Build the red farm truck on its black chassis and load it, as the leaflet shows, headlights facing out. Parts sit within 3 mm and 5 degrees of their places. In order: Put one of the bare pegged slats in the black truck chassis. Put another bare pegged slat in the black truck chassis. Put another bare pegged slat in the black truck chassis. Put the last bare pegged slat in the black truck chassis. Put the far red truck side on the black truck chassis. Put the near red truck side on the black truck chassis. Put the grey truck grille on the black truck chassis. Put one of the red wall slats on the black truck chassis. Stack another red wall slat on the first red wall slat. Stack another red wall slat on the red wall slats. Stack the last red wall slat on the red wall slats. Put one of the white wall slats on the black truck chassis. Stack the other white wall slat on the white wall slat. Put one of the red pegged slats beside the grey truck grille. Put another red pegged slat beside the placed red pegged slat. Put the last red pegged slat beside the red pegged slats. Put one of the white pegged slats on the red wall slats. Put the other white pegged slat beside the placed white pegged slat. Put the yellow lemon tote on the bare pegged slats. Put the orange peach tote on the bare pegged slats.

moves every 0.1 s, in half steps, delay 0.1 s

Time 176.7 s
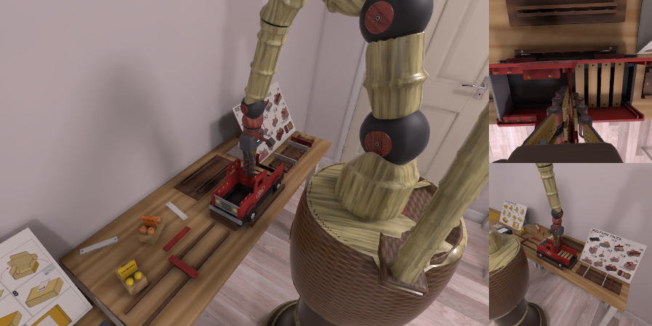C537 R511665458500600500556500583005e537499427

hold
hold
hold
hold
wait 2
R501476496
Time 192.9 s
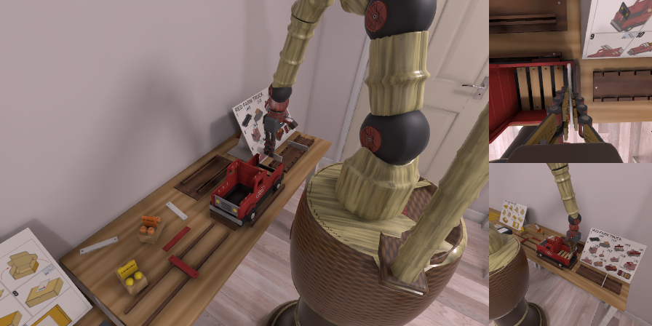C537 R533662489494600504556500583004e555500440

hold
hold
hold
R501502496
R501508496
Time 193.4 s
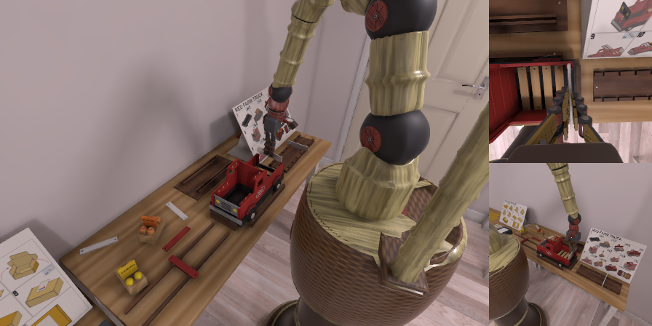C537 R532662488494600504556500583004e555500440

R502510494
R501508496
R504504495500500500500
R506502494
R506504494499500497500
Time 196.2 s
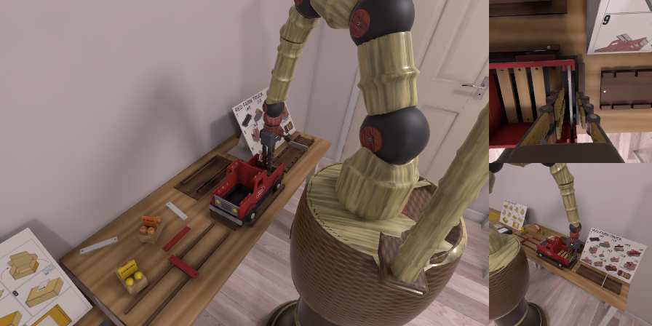C537 R532679488500600499556500583022e549513448

R515434518
R532442535
R550472563
R564504583
R571524592
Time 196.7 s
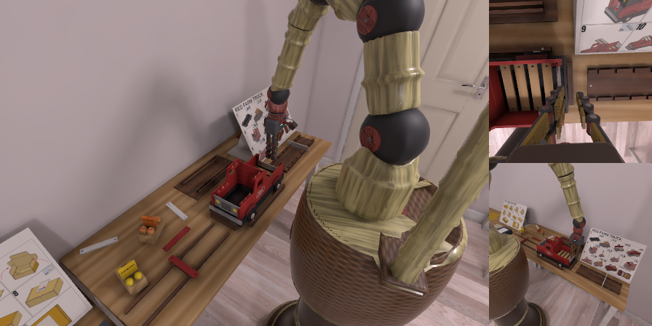C537 R539668497500600499556501583022e557509450

R570524593
R569522591503500499500
R570522589
R572522588
R572522590
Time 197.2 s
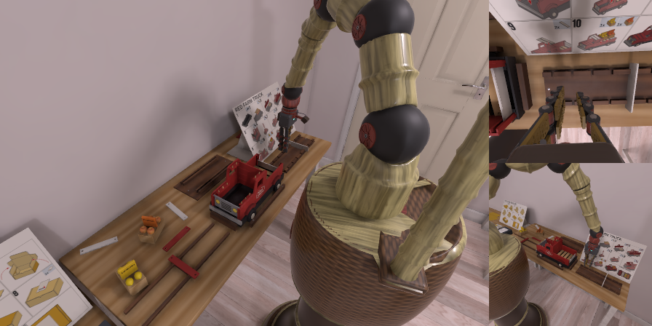C537 R557675521500600499556501583022e568522462

R571522592
R568524588
R559524577
R547526559
R526534533
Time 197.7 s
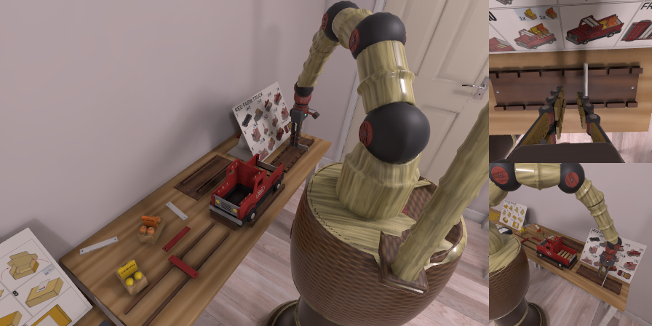C537 R573682543500600498556501583022e578538472

R509538510
R501526498
Re502506513
R501496498
hold
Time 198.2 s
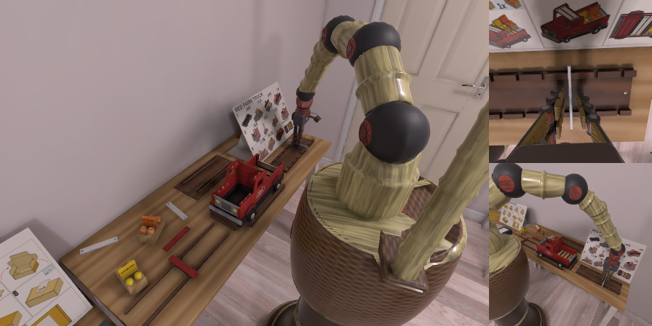C537 R576689547500600500556500583022e578542474

hold
R501496498502500501478
hold
hold
R501494498
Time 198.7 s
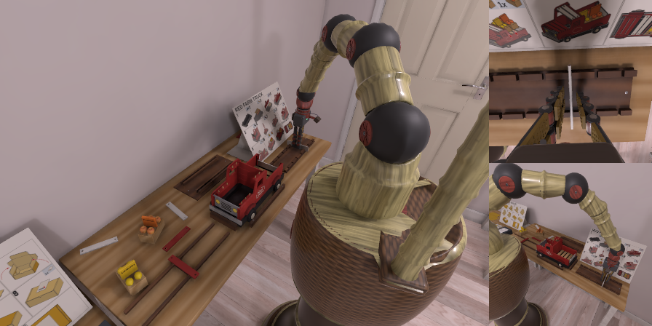C537 R576689546500600500556500583019e578542474

hold
hold
hold
hold
hold
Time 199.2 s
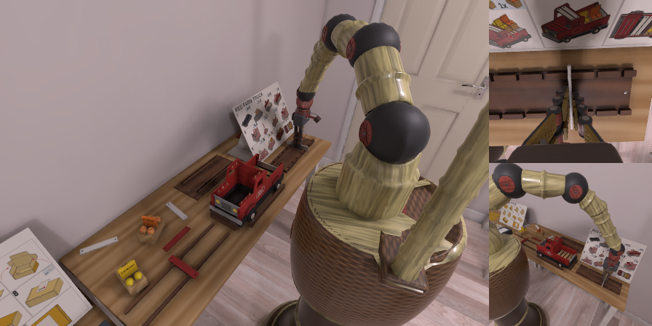C537 R576689546500600500556500583004e578542474

hold
R501486496
R501466496
R492450487
R476448466
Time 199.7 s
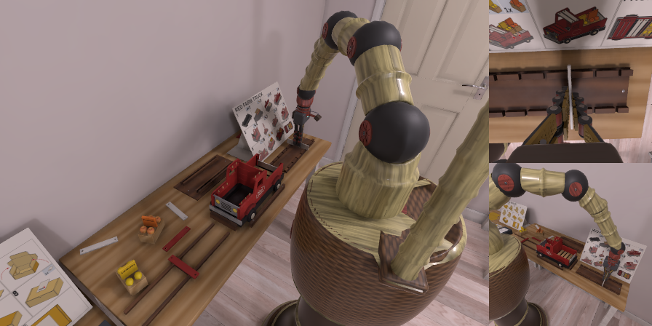C537 R575684546500600501556500583004e578537473

R459454443499500502500
R446460425
R441464417501500503500
R439466414
R440464412501500504500
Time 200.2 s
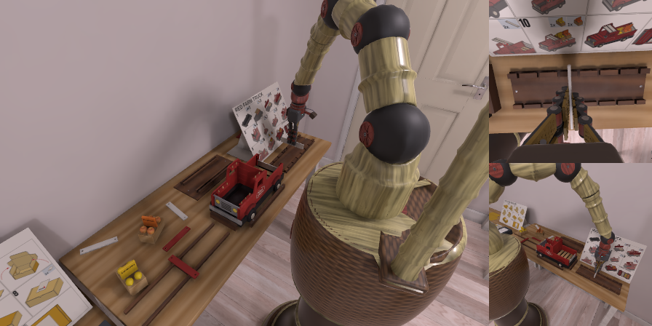C537 R562674528499600502556499583004e571521463

R439464414
R439464414499500504500
R439464416499500504500
R439464416501500504500
R439466414
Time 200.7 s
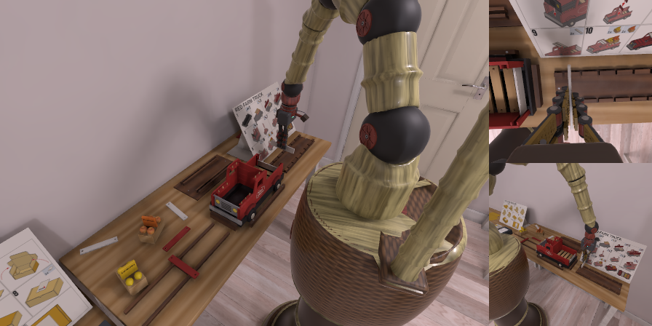C537 R546666507496600503556499583004e562507451

R441466415
R443466418501498503500
R450476431
R465494451499500504500
R482508472
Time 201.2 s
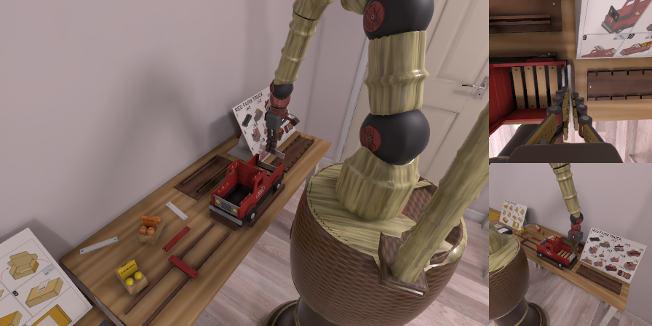C537 R533660489495600505556499583004e555499440

R493508489
hold
hold
hold
R501500496502500501500
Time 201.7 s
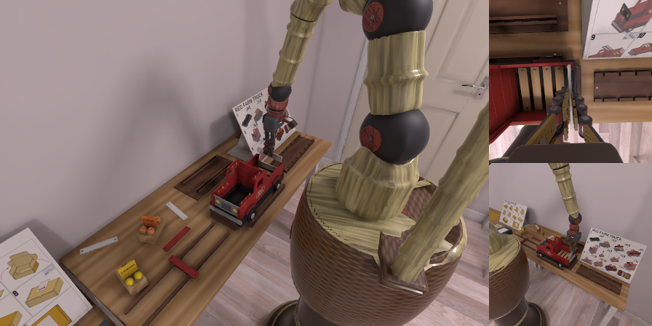C537 R532662488494600503556500583004e554500440

R503506497
R503510497
R503510499
R503506497
R506502494
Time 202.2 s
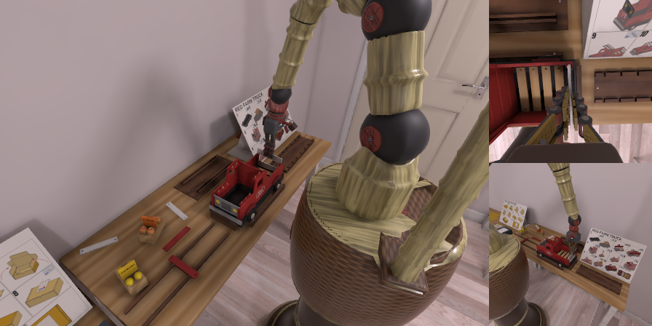C537 R532665488494600504556500583004e554502442

R505504493501500498500
R501510496498500495500
R498516499495500492500
R495518502493500491500
R497518501
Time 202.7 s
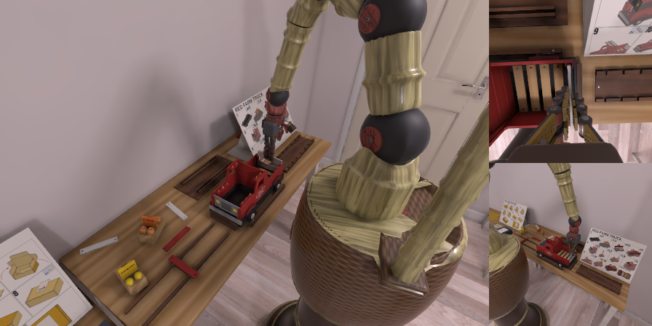C537 R532668488499600501556500583004e551505444

R499516497499500497500
R501512496
R501510496
hold
hold
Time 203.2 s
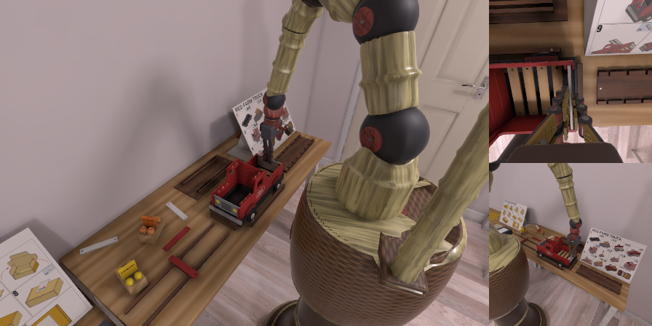C537 R532672488500600500556500583004e550508446

hold
hold
R501496496500500500516
hold
hold
hold
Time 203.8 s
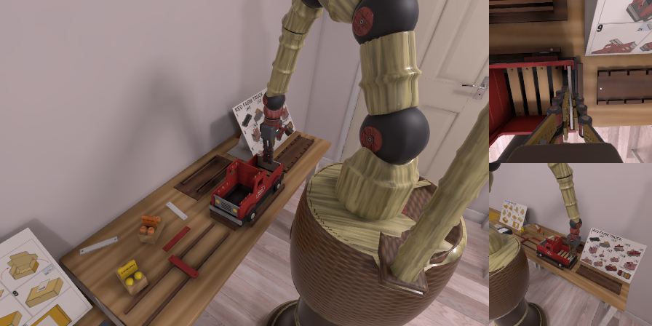C537 R532672488500600500556500583005e550508446

hold
hold
hold
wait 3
R503476499502500501522
R500454500502502501500
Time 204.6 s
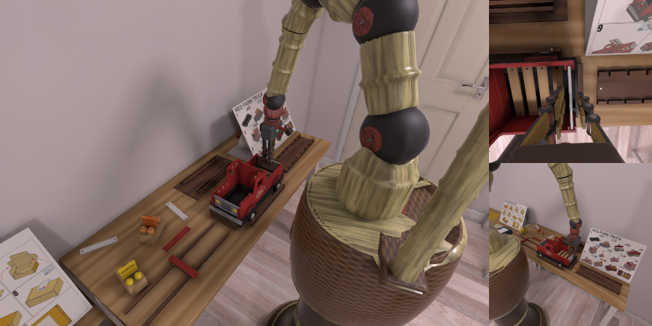C537 R532672488500600500556500583022e550507446

R488442509500512500500
R475448516498522499500
R461452531500532500500
R455452537500538500500
R453450536500540500500
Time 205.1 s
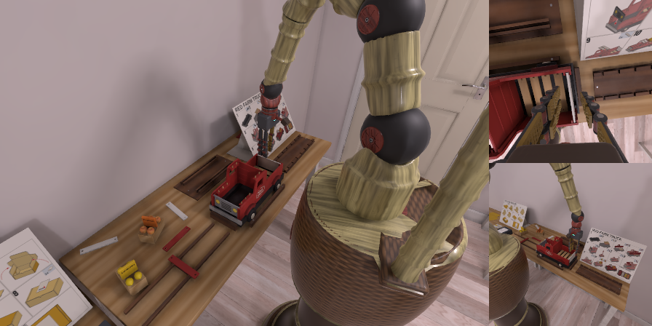C537 R526659493500600501569500572044e549501442

R453446536500540500500
R454446534500540500500
R454446534499540502500
R453448536499540502500
R453448536500540500500
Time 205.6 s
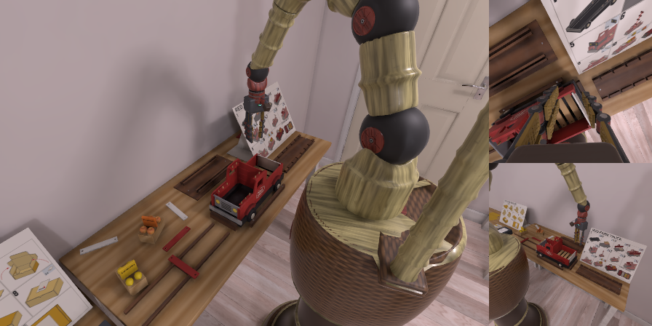C537 R514647502500600500590500543044e546499441

R453448536500538500500
R452448534500538500500
R453446536502540501500
R453448536502540501500
R456452533500540500500
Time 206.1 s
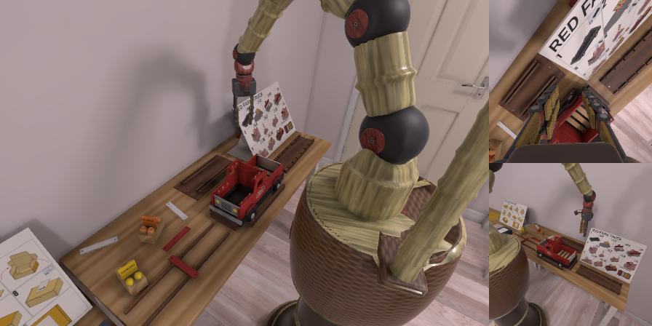C537 R502635512501600500600499510044e542499441

R459452532499540502500
R458452534499538502500
R452448538502538501500
R450460537502538501500
R451476535502540501500
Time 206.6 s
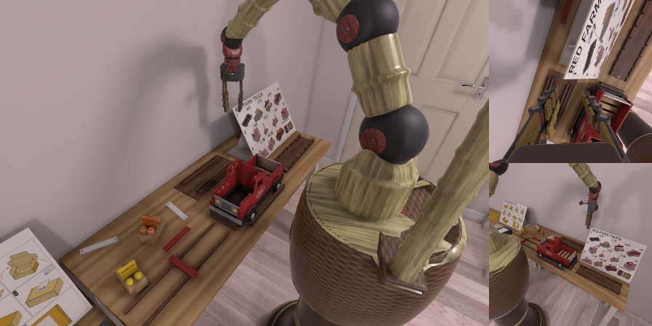C537 R490623522501600500597499475044e537502444

R454490534500538500500
R454496534500536500500
R462500529502532501500
R474502518501524503500
R489498507501512503500
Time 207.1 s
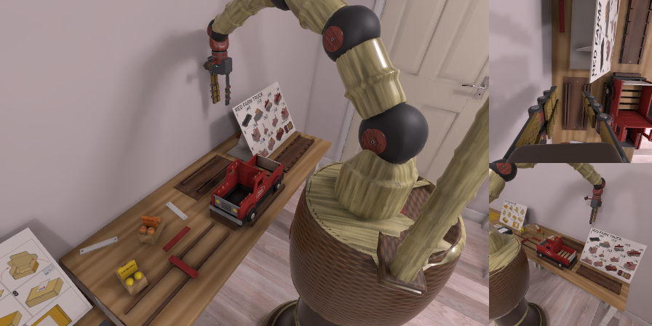C537 R478622531501600500584499446044e531512449

hold
hold
hold
R501498496500500500500
B499498500
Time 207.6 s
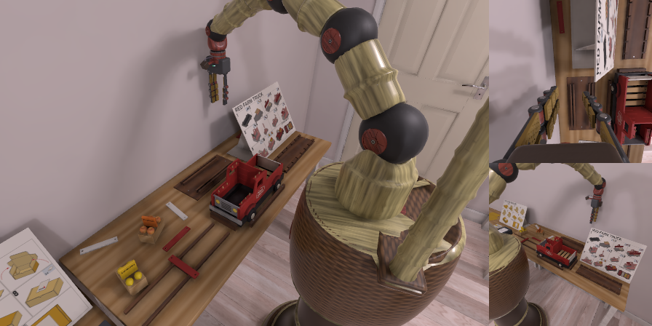C537 R477622532500600500583500444044e531512450

B498492500
B496484500
B493475500
B491467500
B489461500
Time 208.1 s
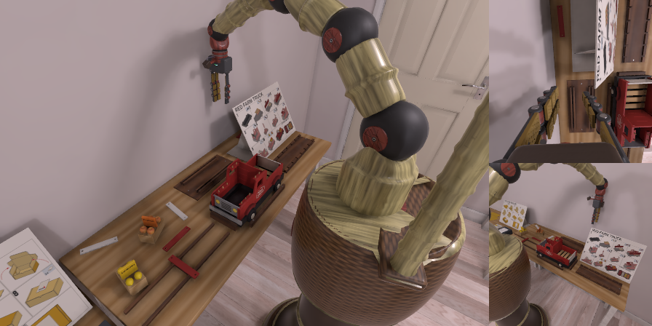C537 R481622537500600500583500444044e537512458

B488456500
B487452500
B486449500
B486449500
B486450500
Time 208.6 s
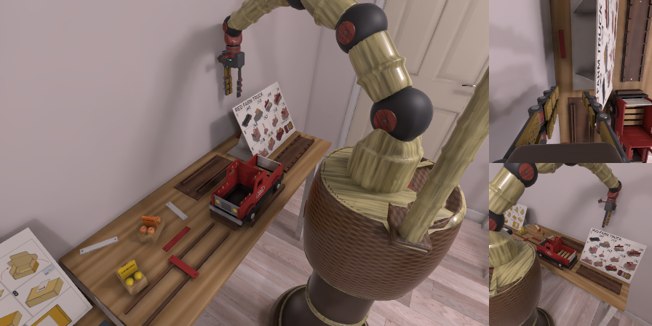C537 R497622560500600500583500444044e550512478

B487453500
B489458500
B491464500
B492471500
B494479500
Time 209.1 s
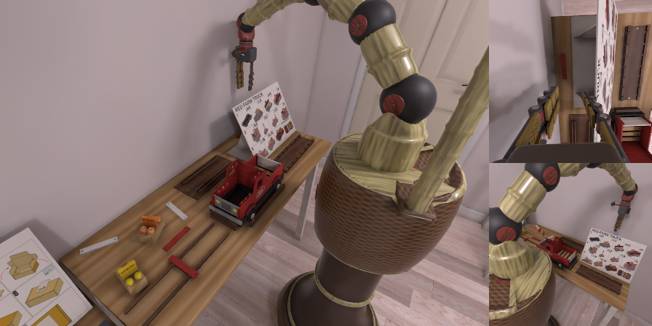C537 R508622576500600500583500444044e562512495

B497489500
hold
hold
hold
hold
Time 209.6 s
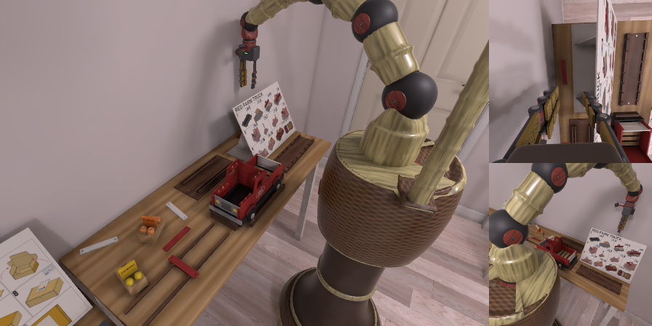C537 R510622579500600500583500444044e564512497

hold
hold
hold
hold
hold
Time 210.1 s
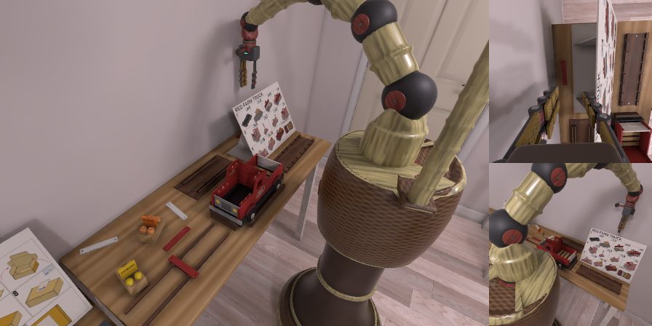C537 R510622580500600500583500444044e564512498

hold
R500524500502500501494
R496552505501498503500
R494582506501496504500
R490588509504496506500
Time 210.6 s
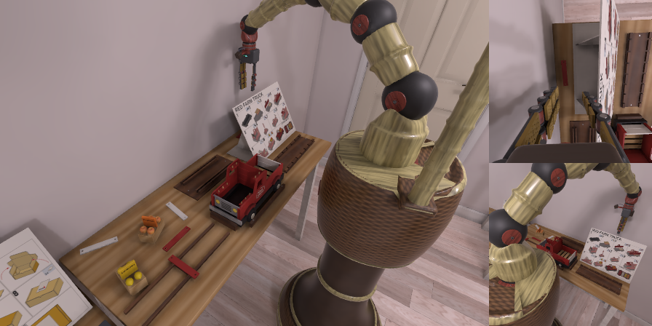C537 R509631581499600500584501445044e562518500

R492596505
R492594504505498504500
R493590502505498504500
R496588501503498503500
R498586499
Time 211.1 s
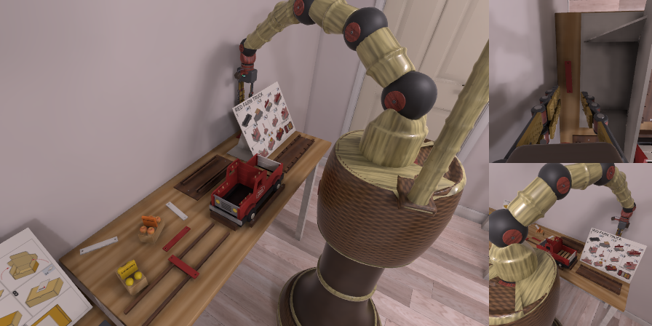C537 R507654582496600502584504447038e559532505

R500588500
R500586500
R499584497
R499572497
R499556497
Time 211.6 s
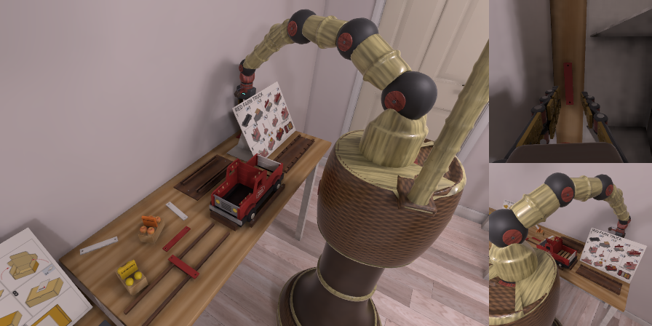C537 R506677583496600502585504447038e556548509

R501530498
hold
hold
hold
hold
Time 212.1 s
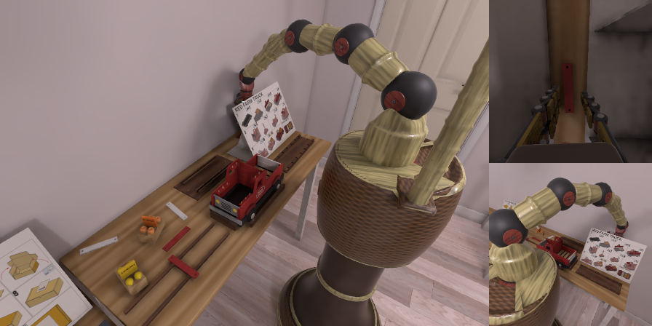C537 R506683583496600502585505447038e556551509

R500516500
R500534500
R501540498
R500528500
R501520498
